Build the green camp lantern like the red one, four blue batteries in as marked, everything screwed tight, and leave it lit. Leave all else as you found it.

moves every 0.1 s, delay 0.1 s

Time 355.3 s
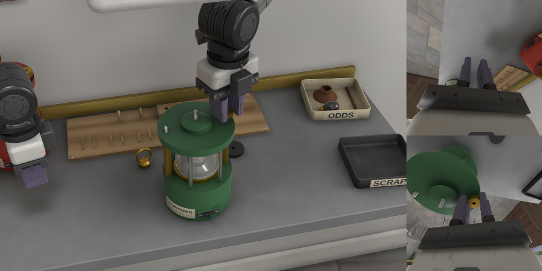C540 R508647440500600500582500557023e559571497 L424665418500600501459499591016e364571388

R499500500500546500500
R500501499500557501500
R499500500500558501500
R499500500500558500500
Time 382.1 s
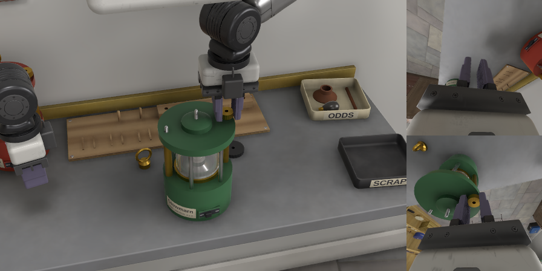C540 R508647440500600500600500493022e575585484 L424665418500600501459499591016e364571388

R499500500500559500500
R499500500500559500500
R499500500500559500500
R499500500499559500500
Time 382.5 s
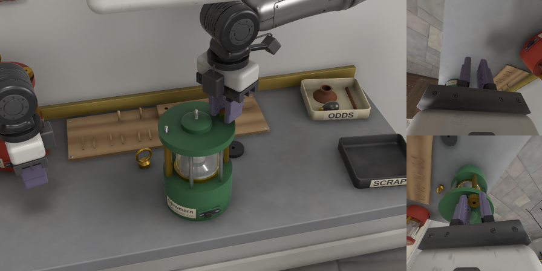C540 R507647441500600500559500420022e584595469 L424665418500600501459499591016e364571388

R499500500499559500500e512517465
R500500500499559500500
R500500500499559500500
R500500500499558500500
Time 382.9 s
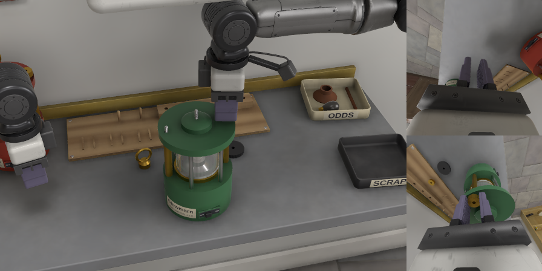C540 R507647441500600501477501403022e588602453 L424665418500600501459499591016e364571388

R500500500499558500500
R500500500500559500500e502512459
R500500499500559501500
R500500499500558501500
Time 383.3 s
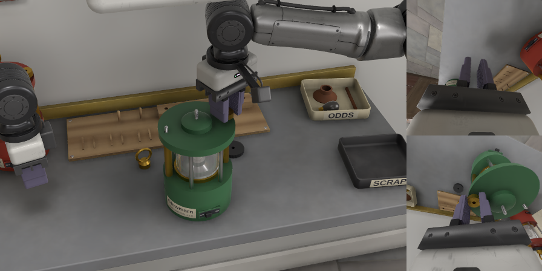C540 R508647441500600501411501454022e589607436 L424665418500600501459499591016e364571388

R500500499500558501500
R500500499500558501500e491508454
R500500499500559501500
R500500499500559501500
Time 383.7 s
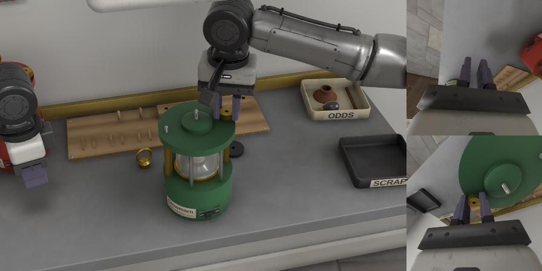C540 R508647441501600500407501537022e585611416 L424665418500600501459499591016e364571388

R499500499500557501500e481500451
R499500499500549501500
R499500499500539501500
R499500499500528500500e487498476
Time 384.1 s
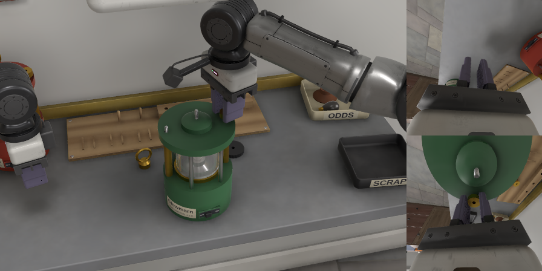C540 R508647441501600500459501591022e577610398 L424665418500600501459499591016e364571388

R499500499501520500500
R499500500500511500500
R499500501
hold
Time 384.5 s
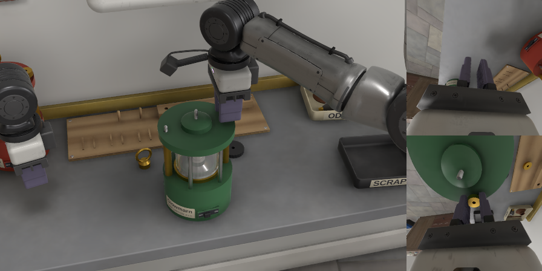C540 R508647441501600499481501598022e574610394 L424665418500600501459499591016e364571388

hold
hold
hold
hold
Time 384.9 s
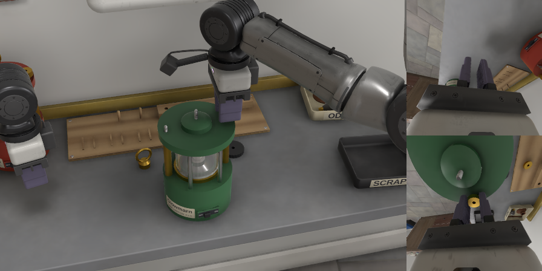C540 R508647441501600500482501598022e574610394 L424665418500600501459499591016e364571388

hold
hold
hold
hold
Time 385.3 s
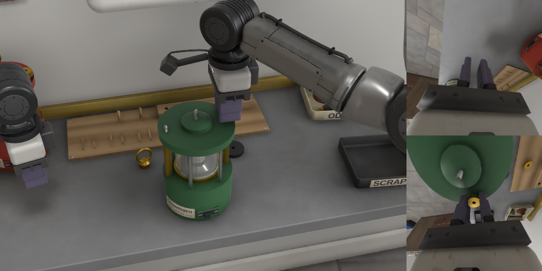C540 R508647441501600500482501598022e574610393 L424665418500600501459499591016e364571388

hold
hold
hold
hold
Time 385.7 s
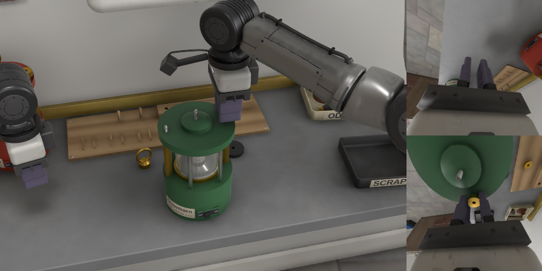C540 R508647441501600500482501598022e574610393 L424665418500600501459499591016e364571388

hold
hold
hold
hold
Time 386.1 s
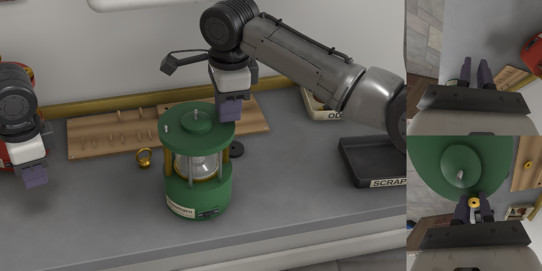C540 R508647441501600500482501598022e574610393 L424665418500600501459499591016e364571388

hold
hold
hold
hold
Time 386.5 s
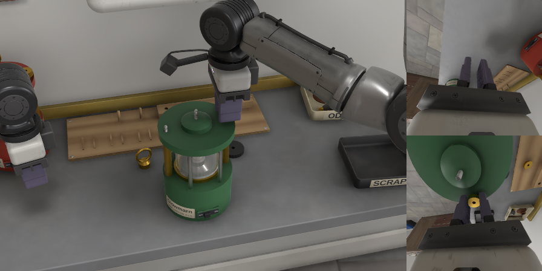C540 R508647441501600500482501598022e574610393 L424665418500600501459499591016e364571388

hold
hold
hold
R499500501501503500500
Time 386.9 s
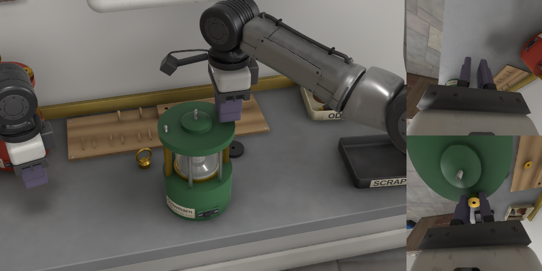C540 R508647441501600500482501598022e574610393 L424665418500600501459499591016e364571388

R500500500501514500500
R500500500501525500500e487497480
R500500500501526500500
R500500500501520500500
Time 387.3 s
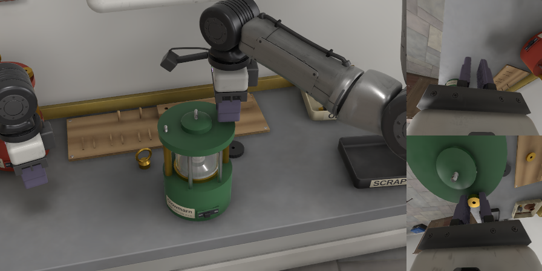C540 R508647440501600499504501600022e570609387 L424665417500600501459499591016e364571388

R500500501501512500500
hold
hold
hold
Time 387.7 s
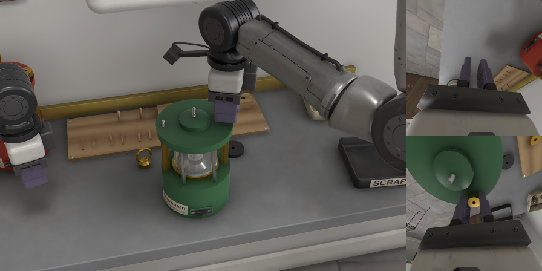C540 R508647440500600500518500598022e567608385 L424665417500600501459499591016e364571388

hold
hold
hold
hold
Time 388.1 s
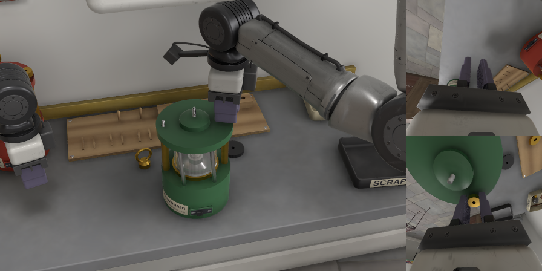C540 R508647440500600500518500598022e567608385 L424665417500600501459499591016e364571388

hold
hold
hold
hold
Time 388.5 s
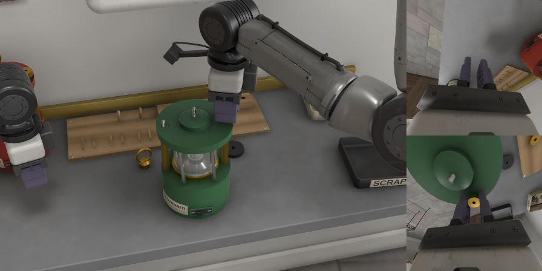C540 R508647440500600500518500598022e567608385 L424665417500600501459499591016e364571388

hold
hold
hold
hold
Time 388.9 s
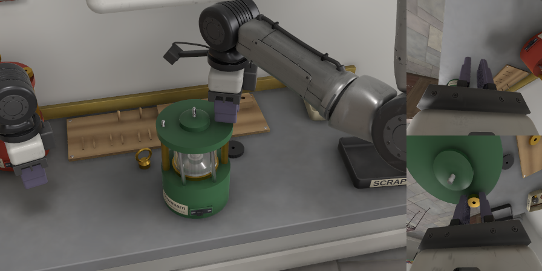C540 R508647440500600500518500598022e567608385 L424665417500600501459499591016e364571388

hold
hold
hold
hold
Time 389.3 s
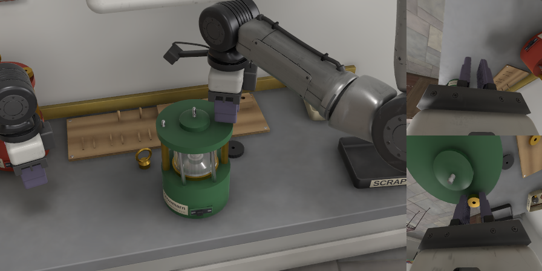C540 R508647440500600500518500598022e567608385 L424665417500600501459499591016e364571388

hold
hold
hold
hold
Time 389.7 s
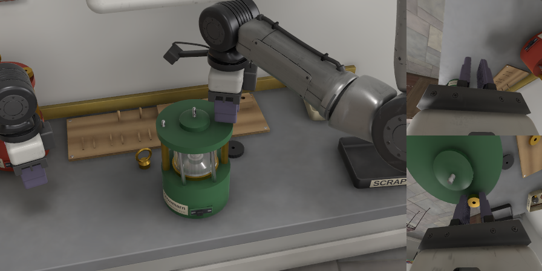C540 R508647440500600500518500598022e567608385 L424665417500600501459499591016e364571388

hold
R500500501500500500500
hold
hold
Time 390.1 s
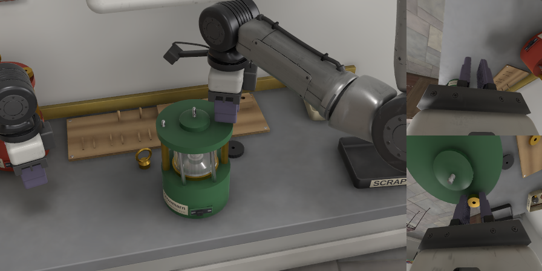C540 R508647440500600500518500598022e567608385 L424665418500600501459499591016e364571388

hold
hold
R501500501500500500510
R501500501500500500507
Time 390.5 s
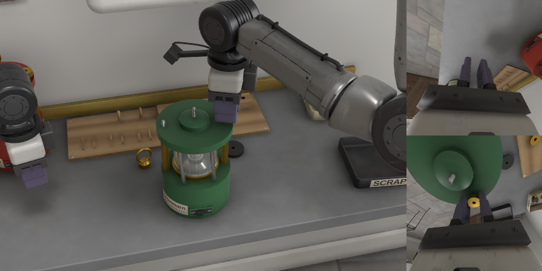C540 R508647440500600500518500598022e567608384 L424665418500600501459499591016e364571388

hold
hold
hold
hold
